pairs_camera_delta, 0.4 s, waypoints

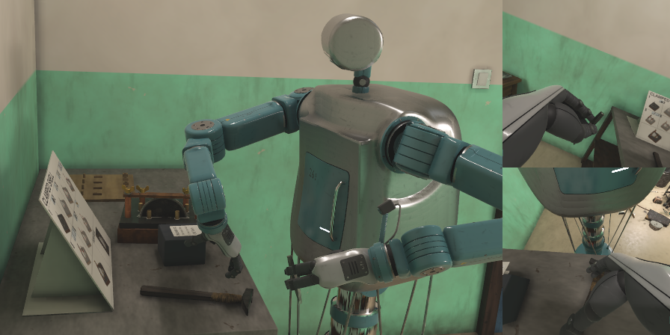R -95 207 1492, -48 50 72, 81 57 15, 96, tips 15 -13 123, 21 106 124, 4 106 125. L 77 182 1102, -62 25 74, 74 -14 66, 2, tips 16 -39 124, 22 -56 126, 4 -56 126. Base. Camera 1535, 6 -96 -26

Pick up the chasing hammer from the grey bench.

R: position x=+2 y=+20 z=-2 rotation rx=+0.6 ry=-27.2 rz=-23.8 index index_x=+0 index_y=+0 index_z=+0 middle middle_x=+0 middle_y=+0 middle_z=+0 | L: position x=+0 y=+0 z=+0 grip=-2 thumb thumb_x=+2 thumb_y=-22 thumb_z=-9 index index_x=-2 index_y=+13 index_z=-5 middle middle_x=+1 middle_y=+8 middle_z=-4 | base forward=+0 left=+0 turn_left=+0.0
